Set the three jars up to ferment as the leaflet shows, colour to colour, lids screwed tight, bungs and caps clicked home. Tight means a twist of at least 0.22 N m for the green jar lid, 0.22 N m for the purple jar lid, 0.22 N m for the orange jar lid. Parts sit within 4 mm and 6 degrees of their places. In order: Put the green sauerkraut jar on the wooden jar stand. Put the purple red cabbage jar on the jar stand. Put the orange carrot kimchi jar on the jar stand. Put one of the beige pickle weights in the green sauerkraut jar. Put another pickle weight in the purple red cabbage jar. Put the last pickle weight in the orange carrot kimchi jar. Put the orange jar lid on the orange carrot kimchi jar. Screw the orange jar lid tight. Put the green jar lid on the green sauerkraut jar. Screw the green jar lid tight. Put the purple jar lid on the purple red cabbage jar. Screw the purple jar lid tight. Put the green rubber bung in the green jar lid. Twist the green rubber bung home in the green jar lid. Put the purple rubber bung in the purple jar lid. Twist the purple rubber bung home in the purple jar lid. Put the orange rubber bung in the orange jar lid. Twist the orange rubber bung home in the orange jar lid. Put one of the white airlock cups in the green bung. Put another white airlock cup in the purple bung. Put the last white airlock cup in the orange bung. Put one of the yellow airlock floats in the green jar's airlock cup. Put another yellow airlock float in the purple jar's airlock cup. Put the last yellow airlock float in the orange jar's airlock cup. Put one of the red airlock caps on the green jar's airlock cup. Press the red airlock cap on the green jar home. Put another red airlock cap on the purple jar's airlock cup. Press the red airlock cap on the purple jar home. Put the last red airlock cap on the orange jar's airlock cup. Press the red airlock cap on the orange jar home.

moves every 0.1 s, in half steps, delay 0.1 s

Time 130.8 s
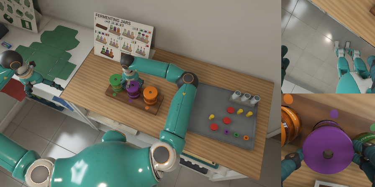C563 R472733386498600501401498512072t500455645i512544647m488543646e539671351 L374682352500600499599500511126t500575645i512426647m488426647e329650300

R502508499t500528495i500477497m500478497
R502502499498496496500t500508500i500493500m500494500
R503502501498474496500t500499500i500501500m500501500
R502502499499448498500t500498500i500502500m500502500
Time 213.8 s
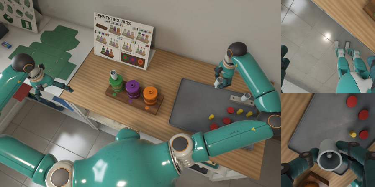C563 R582706372501600500531500405025t500479645i512521647m488521646e603658301 L386682348500600499598500519126t500575645i512426647m488426647e346649292

R389500512501488502500
R389500512498488501500e480508559
R389500512498486501500
R388498515501486502500
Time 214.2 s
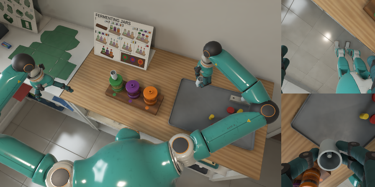C563 R558705375500600500540500408025t500479645i512521647m488521646e599660314 L386681348500600500598500519126t500575645i512426647m488426647e346649292

R392504513500486500500
R390498514500486500500
R389498512501488502500
R391500511501488502500e440504574
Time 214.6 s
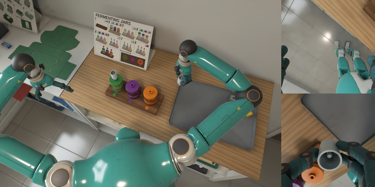C563 R534705378500600500549500413025t500479645i512521647m488521646e590662331 L386682348500600499598500519126t500575645i512426647m488426647e346649292

R391500511500486500500e435502572
R390500514500486500500e427498568
R390498514501486502500e421500562
R389498512501486502500e415502558
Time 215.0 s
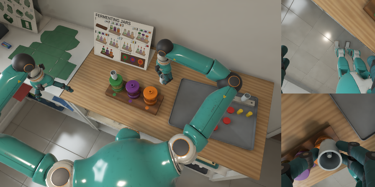C563 R510705381500600499558500418025t500479645i512521647m488521646e574662346 L386681348500600499598500519126t500575645i512426647m488426647e346649292

R389502512500488500500e409502554
R390502514500488500500
R390500514501486502500
R399500511503488501500
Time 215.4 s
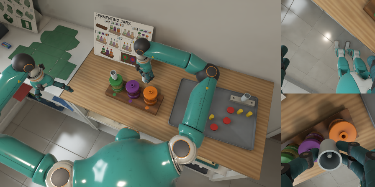C563 R486706384500600499565499424025t500479645i512521647m488521646e553663357 L386682348500600499598500519126t500575645i512426647m488426647e346649292

R414502509503490501500
R443510507
R472520504
R492516501500498500500
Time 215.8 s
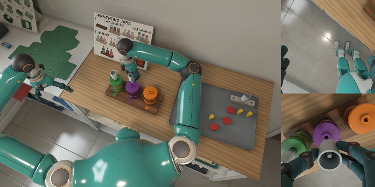C563 R473708385500600500569500427025t500479645i512521647m488521646e541664360 L386682348500600499598500519126t500575645i512426647m488426647e346649292

hold
R502500499501500502500
hold
R500500500
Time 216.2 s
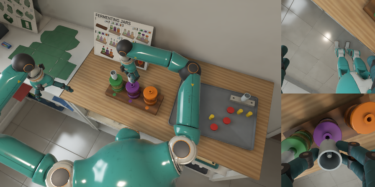C563 R473708385499600500569500428025t500479645i512521647m488521646e542664360 L386682348500600499598500519126t500575645i512426647m488426647e346649292

hold
R498502501
R496508501
R498518501
R500526500
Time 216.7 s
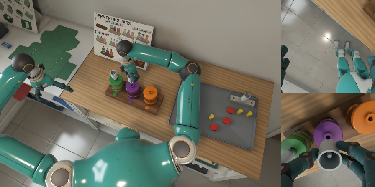C563 R472710385499600500569500428025t500479645i512521647m488521646e542665360 L386682348500600499598500519126t500575645i512426647m488426647e346649292

R500524500
R500520500
R500518500
R500520500
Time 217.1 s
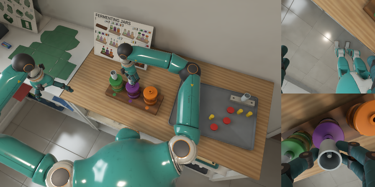C563 R472715385499600500569501428025t500479645i512521647m488521646e542667360 L386682348500600499598500519126t500575645i512426647m488426647e346649292

R500520500
R500520500
R500512500
hold
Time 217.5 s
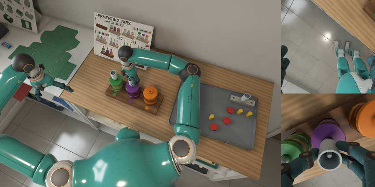C563 R472719385499600500569501428025t500478645i512520646m488521646e542669361 L386682348500600499598500519126t500575645i512426647m488426647e346649292

hold
Rt500510497i500492497m500492498
Rt500503499i500497499m500497499
Rt500499500i500501500m500501500
Rt500498500i500502500m500502500
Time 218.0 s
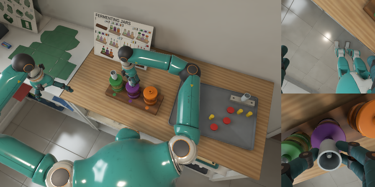C563 R472719385499600500569501428026t500478645i512521646m488521646e542669361 L386682348500600499598500519126t500575645i512426647m488426647e346649292

Rt500497500i500504500m500504500
Rt500496500i500505500m500505500
Rt500495500i500506500m500506500
Rm500504500
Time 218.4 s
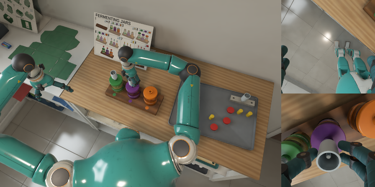C563 R472719385499600500569500428036t500473645i512526646m488526646e542669361 L386682348500600499598500519126t500575645i512426647m488426647e346649292

hold
hold
R500496500
R500480500499500498500
R503460501t500497500i500503500m500502500
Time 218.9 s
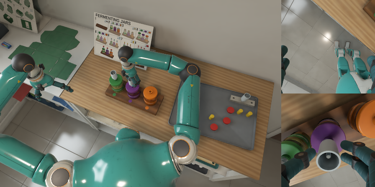C563 R473718385499600500569500428041t500471645i512528646m488528646e542669361 L386682348500600499598500519126t500575645i512426647m488426647e346649292

R518442497501502497500
R541436495502506499500m500502500
R570462493500510500500i500501500
R595500492498510501500
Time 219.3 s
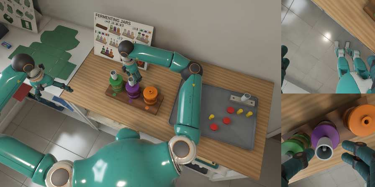C563 R478706385500600501567501426045t500468645i512531646m488530646e549663358 L386682348500600499598500519126t500575645i512426647m488426647e346649292

R607520489497510499500
R609520489500510500500
R607518489500512500500
R607520489499512498500
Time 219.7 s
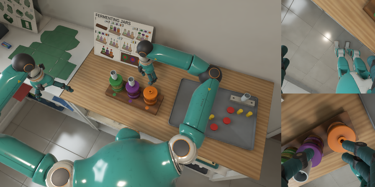C563 R501710382500600500561500421046t500468645i512531646m488531646e570665350 L386682348500600499598500519126t500575645i512426647m488426647e346649292

R605520490497510499500e581498442
R605520488498510501500
R605518488500510500500
R607520489500510500500
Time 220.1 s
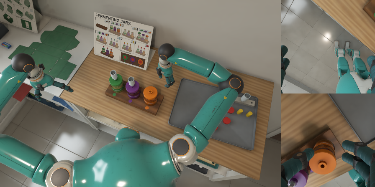C563 R524714380500600500554500416046t500468645i512531646m488531646e586665336 L386682348500600499598500519126t500575645i512426647m488426647e346649292

R607520489500510500500
R607518489499510498500
R607518489499512498500
R607520489500512500500
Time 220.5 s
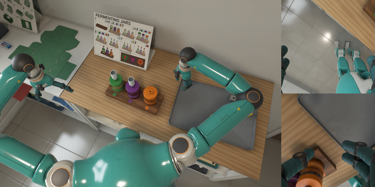C563 R547718377500600500548500412046t500468645i512531646m488531646e598664320 L386682348500600499598500519126t500575645i512426647m488426647e346649292

R605520490500510500500
R605520490500510500500
R605520490500510500500
R607520489500512500500
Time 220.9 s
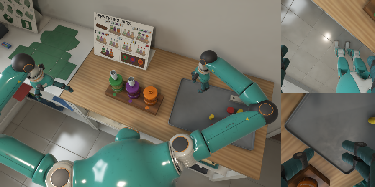C563 R570722375500600500541500409046t500468645i512531646m488531646e603661306 L386682348500600499598500519126t500575645i512426647m488426647e346649292

R607518489500512500500
R606520487500510500500
R606520487500510500500
R607520489499510498500
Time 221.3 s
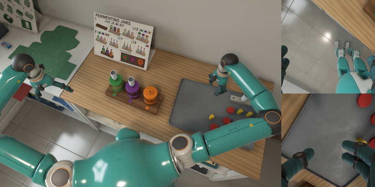C563 R593726372500600500533500406046t500468645i512531646m488531646e604658299 L386682348500600499598500519126t500575645i512426647m488426647e346649292

R608520491499512498500
R605520490502512499500
R605518490502510499500
R605518490499510498500
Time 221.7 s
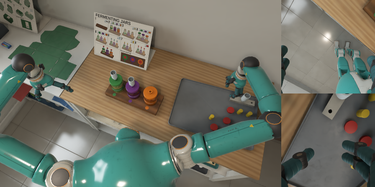C563 R616731370500600500525500403046t500468645i512531646m488531646e604658298 L386682348500600499598500519126t500575645i512426647m488426647e346649292

R597518491499510498500
R583516492502508499500
R562512494502506499500
R539508496499504498500
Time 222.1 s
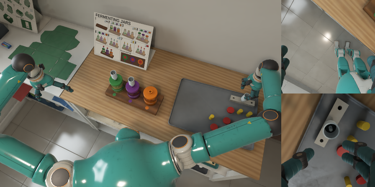C563 R636734367500600500519500402046t500468645i512531646m488531646e604662302 L386682348500600499598500519126t500575645i512426647m488426647e346649292

R518504497499502498500
hold
hold
hold
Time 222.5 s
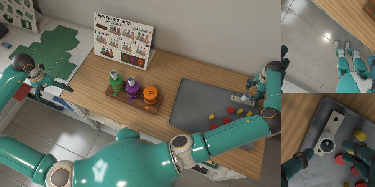C563 R639735367500600500518500402046t500468645i512531646m488531646e604663302 L386682348500600499598500519126t500575645i512426647m488426647e346649292

R499510503t500503500i500498500m500498500
R498524505t500510498i500493499m500493499
R498534505t500504500i500497500m500497500
R501536502t500499500i500500501m500500501
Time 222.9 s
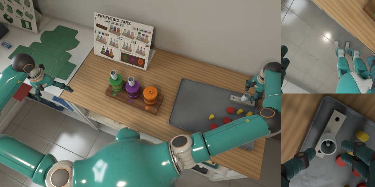C563 R639739368500600500518500402035t500474644i512527646m488526646e604664304 L386682348500600499598500519126t500575645i512426647m488426647e346649292

R502538499i500502501
R500536500m500502500
R498528501
R500518500
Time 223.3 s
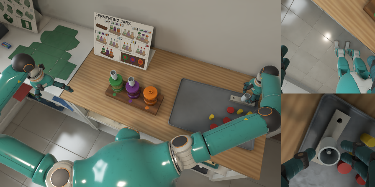C563 R639746368500600500518500402041t500470645i512528647m488529647e605666305 L386682348500600499598500519126t500575645i512426647m488426647e346649292

R500508500
hold
hold
Rt500503500i500495499m500496500
Rt500504500i500494499
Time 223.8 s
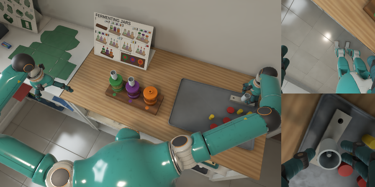C563 R639747368501600500518500402041t500470645i512528647m488529646e605667305 L386682348500600499598500519126t500575645i512426647m488426647e346649292

Rm500496500
Rt500504500i500495500m500496500
Rt500504500m500496500
Rt500504500m500496500
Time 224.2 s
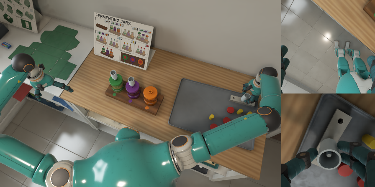C563 R639747368501600500518500402030t500475645i512522646m488523646e605667305 L386682348500600499598500519126t500575645i512426647m488426647e346649292

Rt500505499i500496499m500497499
Rt500517494i500486496m500487496
Rt500529486i500477490m500478491
Rt500529486i500477490m500477491
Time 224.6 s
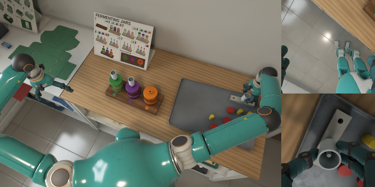C563 R639747368501600500518500402025t500479645i512520646m488521646e605667305 L386682348500600499598500519126t500575645i512426647m488426647e346649292

Rt500527487i500477491m500478492
Rt500525489i500478492m500479493
Rt500524489i500479492m500480493
R500498500t500523490i500480492m500481493
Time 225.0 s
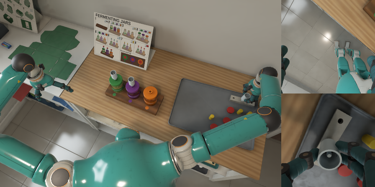C563 R639747368501600500518500402024t500479644i512520646m488521646e605667305 L386682348500600499598500519126t500575645i512426647m488426647e346649292

R500482500t500522491i500481493m500482494
R498460501501500502500t500521491
R483436500501496502500i500482493m500483494
R461426500500492500500t500520492
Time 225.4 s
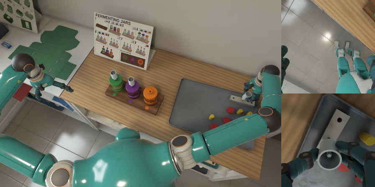C563 R638740368500600500519500402025t500479644i512520646m488521646e604664303 L386682348500600499598500519126t500575645i512426647m488426647e346649292

R430442501500488500500i500482494
R405464502500486500500
R394476504498486501500
R394478504498488501500
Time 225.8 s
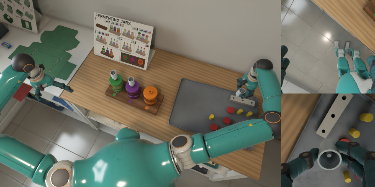C563 R619730368501600500528500404025t500479644i512520646m488521646e604657297 L386682348500600499598500519126t500575645i512426647m488426647e346649292

R394480504501488502500
R394478502501486502500t500519493i500483494m500484495
R396478501500486500500m500485495
R394478504498486501500i500484494
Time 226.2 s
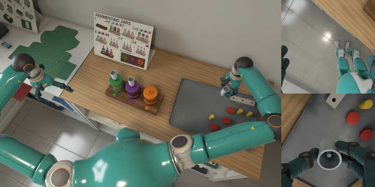C563 R596725369501600501537500407025t500479645i512520646m488521646e604656296 L386682348500600499598500519126t500575645i512426647m488426647e346649292

R394478504499486503500t500518493
R394478504501488502500
R394480504500488500500i500485495m500486496
R394478504498486501500t500517494
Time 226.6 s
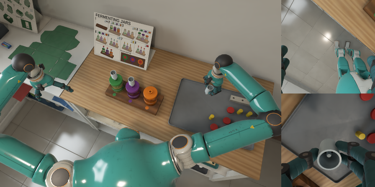C563 R574721370501600501546500411025t500478645i512520646m488521646e603659302 L386682348500600499598500519126t500575645i512426647m488426647e346649292

R394478504498486501500
R394478504501486502500m500486495e483520562
R394480504501486502500e478518566
R394478504500488500500t500516494i500486495m500487496e469520576
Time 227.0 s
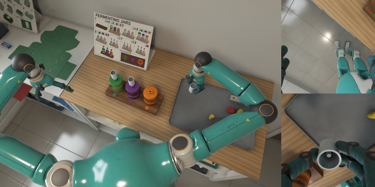C563 R551716371500600501555501416025t500478645i512520646m488521646e600663315 L386681348500600499598500519126t500575645i512426647m488426647e346649292

R394480504498488501500i500487495m500488496e460520581
R394476504500486500500
R396478503500486500500
R394480504500486500500
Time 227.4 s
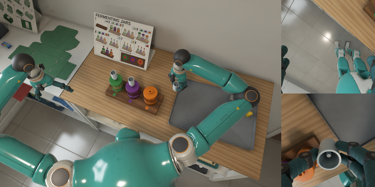C563 R528712372500600500563500422025t500478645i512520646m488521646e590667333 L386682348500600499598500519126t500575645i512426647m488426647e346649292

R394480504500488500500
R396480503500488500500
R405482502501488502500
R417486502501490502500e436482539
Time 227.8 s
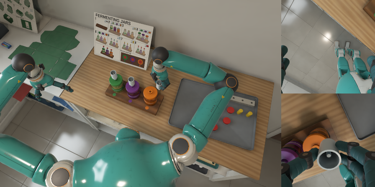C563 R506707373500600500570500428025t500478645i512520646m488521646e573668348 L386682348500600499598500519126t500575645i512426647m488426647e346649292

R447500501500494500500e460480519
R474514499e483488506
R494514500
R498506501
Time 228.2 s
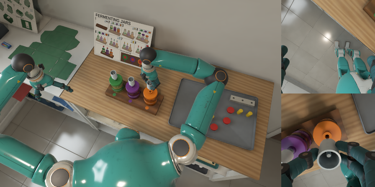C563 R498709373500600500572500430025t500478645i512520646m488521646e568665351 L386682348500600499598500519126t500575645i512426647m488426647e346649292

hold
R500500500
hold
R501504502
R501508502
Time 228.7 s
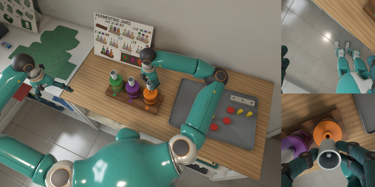C563 R498709373500600500572500430025t500478645i512520646m488521646e568665351 L386682348500600499598500519126t500575645i512426647m488426647e346649292

R501514502
R500520500
R500520500
R498518501
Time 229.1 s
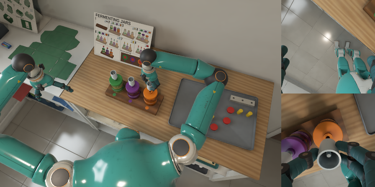C563 R498712373500600500572500430025t500478645i512520646m488521646e568667351 L386682348500600499598500519126t500575645i512426647m488426647e346649292

R500518500
R500522500
R500520500
R500518500
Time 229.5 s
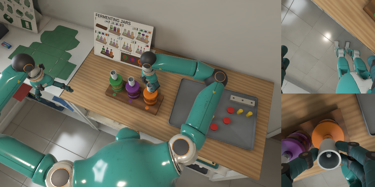C563 R498717373500600500571500430025t500478645i512520646m488521646e568669351 L386682348500600499598500519126t500575645i512426647m488426647e346649292

R500510500
R500504500
R500502500
hold
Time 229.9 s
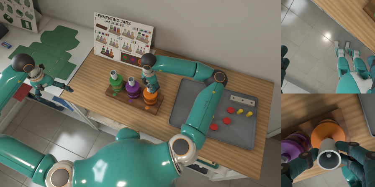C563 R498718373500600500572500430025t500478645i512520646m488521646e568670351 L386682348500600499598500519126t500575645i512426647m488426647e346649292

Rt500513496i500490497m500490497
Rt500504499i500496499m500497499
Rt500499500i500501500m500501500
Rt500498500i500502500m500502500
Rt500497500i500503500m500503500
Rt500496500i500504500m500504500
Rt500494500i500507500m500506500
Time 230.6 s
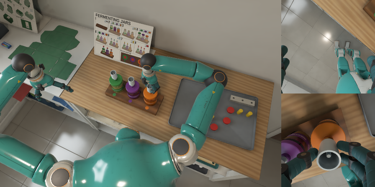C563 R498718373500600500572500430032t500474645i512523646m488524646e568670351 L386682348500600499598500519126t500575645i512426647m488426647e346649292

Rt500496500
Ri500504500m500503500
hold
R500496500
